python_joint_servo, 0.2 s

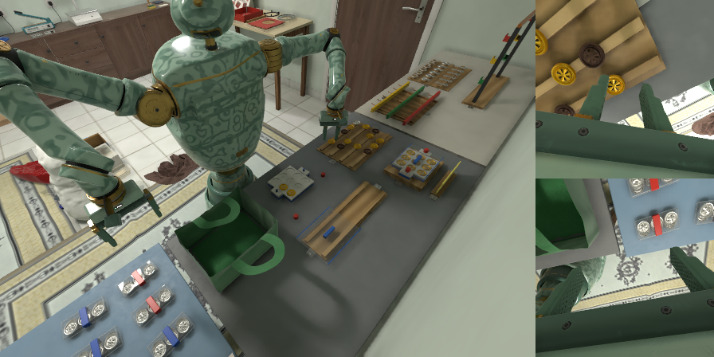R joints 22 132 -31 127 138 -67 30, 309 -455 215, 0 0 -100, 0 -100 0, 110. L joints 99 85 -115 132 98 -85 29, 329 359 50, 0 -1 -100, -71 -71 1, 40. Torso joints 292. Base. Camera 811 -423 741, -53 44 -73, 68 73 -6
right.servo_j([0.376, 2.307, -0.532, 2.217, 2.407, -1.170, 0.528])
right.gripper.move(0.110)
left.servo_j([1.730, 1.477, -2.000, 2.299, 1.712, -1.480, 0.510])
left.gripper.move(0.040)
torso.move(0.292)
base.move(0.000, 0.000, 0.000)

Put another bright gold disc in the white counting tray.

right.servo_j([0.375, 2.308, -0.531, 2.217, 2.406, -1.170, 0.529])
left.servo_j([1.713, 1.526, -2.000, 2.274, 1.698, -1.464, 0.435])
